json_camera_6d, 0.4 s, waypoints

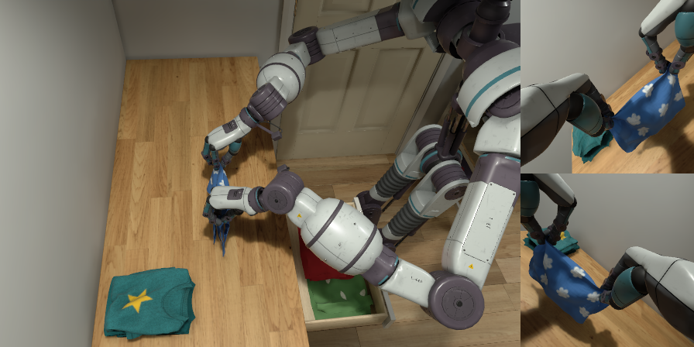R -131 -31 1281, -26 64 72, -90 11 -42, 0, tips 23 42 154, 30 62 155, 9 63 156. L -112 120 1161, -27 57 78, 95 29 12, 0, tips 21 -45 153, 30 -62 155, 6 -58 152. Base. Camera 2019, 5 -61 -79
{"right": {"position": [-0.131, -0.031, 1.281], "rotation": [0.347, 0.757, -0.554, -0.902, 0.108, -0.417], "gripper": 0.000, "thumb": [0.023, 0.042, 0.154], "index": [0.030, 0.062, 0.155], "middle": [0.009, 0.063, 0.156]}, "left": {"position": [-0.112, 0.120, 1.161], "rotation": [0.153, -0.773, 0.616, 0.950, 0.287, 0.124], "gripper": 0.000, "thumb": [0.021, -0.045, 0.153], "index": [0.030, -0.062, 0.155], "middle": [0.006, -0.058, 0.152]}, "base": [0.000, 0.000, 0.000]}

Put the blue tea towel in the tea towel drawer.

{"right": {"position": [-0.089, 0.072, 1.206], "rotation": [0.350, 0.758, -0.551, -0.870, 0.045, -0.491], "gripper": 0.000, "thumb": [0.026, 0.081, 0.138], "index": [0.028, 0.038, 0.143], "middle": [0.007, 0.050, 0.148]}, "left": {"position": [-0.069, 0.222, 1.086], "rotation": [0.152, -0.774, 0.614, 0.919, 0.340, 0.200], "gripper": 0.000, "thumb": [0.026, -0.079, 0.138], "index": [0.028, -0.037, 0.142], "middle": [0.007, -0.052, 0.148]}, "base": [0.000, 0.000, 0.000]}
